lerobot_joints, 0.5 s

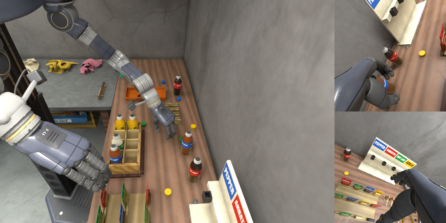R joints 82 70 -50 105 70 -96 8, 430 -412 449, 0 0 -100, 100 0 0, 96, tips 15 -12 123, 21 106 124, 4 106 125, -13 107 122, -28 104 102. L joints 13 44 -66 75 24 -60 24, 558 -30 178, 2 1 -100, -88 48 -1, 42, tips 15 -18 124, 24 -75 126, 7 -76 125, -10 -40 66, -21 -39 59. Torso joints 744. Base. Camera 636 -624 834, -8 75 -66, 99 14 4
{"right_j1.pos": 81.8, "right_j2.pos": 70.3, "right_j3.pos": -49.5, "right_j4.pos": 105.5, "right_j5.pos": 70.5, "right_j6.pos": -96.2, "right_j7.pos": 8.5, "right_grip.pos": 100, "right_thumb_x.pos": 14.9, "right_thumb_y.pos": -12.0, "right_thumb_z.pos": 123.1, "right_index_x.pos": 21.1, "right_index_y.pos": 105.6, "right_index_z.pos": 124.2, "right_middle_x.pos": 3.9, "right_middle_y.pos": 106.3, "right_middle_z.pos": 125.3, "right_ring_x.pos": -12.6, "right_ring_y.pos": 106.7, "right_ring_z.pos": 121.6, "right_little_x.pos": -28.1, "right_little_y.pos": 104.4, "right_little_z.pos": 102.2, "left_j1.pos": 12.5, "left_j2.pos": 44.5, "left_j3.pos": -66.0, "left_j4.pos": 74.6, "left_j5.pos": 24.4, "left_j6.pos": -60.1, "left_j7.pos": 23.8, "left_grip.pos": 44, "left_thumb_x.pos": 15.1, "left_thumb_y.pos": -18.5, "left_thumb_z.pos": 124.4, "left_index_x.pos": 24.0, "left_index_y.pos": -75.5, "left_index_z.pos": 125.5, "left_middle_x.pos": 6.6, "left_middle_y.pos": -75.7, "left_middle_z.pos": 125.2, "left_ring_x.pos": -9.7, "left_ring_y.pos": -40.0, "left_ring_z.pos": 65.7, "left_little_x.pos": -21.3, "left_little_y.pos": -38.7, "left_little_z.pos": 59.3, "t1.pos": 743.9, "forward.pos": 0.0, "left.pos": 0.0, "turn_left.pos": 0.0}

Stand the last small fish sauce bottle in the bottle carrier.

{"right_j1.pos": 81.8, "right_j2.pos": 70.4, "right_j3.pos": -49.5, "right_j4.pos": 105.5, "right_j5.pos": 70.6, "right_j6.pos": -96.3, "right_j7.pos": 8.4, "right_grip.pos": 100, "right_thumb_x.pos": 14.9, "right_thumb_y.pos": -12.0, "right_thumb_z.pos": 123.1, "right_index_x.pos": 21.1, "right_index_y.pos": 105.6, "right_index_z.pos": 124.3, "right_middle_x.pos": 3.9, "right_middle_y.pos": 106.3, "right_middle_z.pos": 125.3, "right_ring_x.pos": -12.6, "right_ring_y.pos": 106.7, "right_ring_z.pos": 121.6, "right_little_x.pos": -28.2, "right_little_y.pos": 104.3, "right_little_z.pos": 102.2, "left_j1.pos": 7.7, "left_j2.pos": 55.2, "left_j3.pos": -60.2, "left_j4.pos": 50.1, "left_j5.pos": 38.4, "left_j6.pos": -50.3, "left_j7.pos": 11.2, "left_grip.pos": 44, "left_thumb_x.pos": 15.2, "left_thumb_y.pos": -18.2, "left_thumb_z.pos": 124.4, "left_index_x.pos": 24.0, "left_index_y.pos": -75.5, "left_index_z.pos": 125.5, "left_middle_x.pos": 6.6, "left_middle_y.pos": -75.8, "left_middle_z.pos": 125.2, "left_ring_x.pos": -9.8, "left_ring_y.pos": -40.0, "left_ring_z.pos": 65.8, "left_little_x.pos": -20.8, "left_little_y.pos": -38.8, "left_little_z.pos": 58.7, "t1.pos": 743.8, "forward.pos": 0.0, "left.pos": 0.0, "turn_left.pos": 0.0}
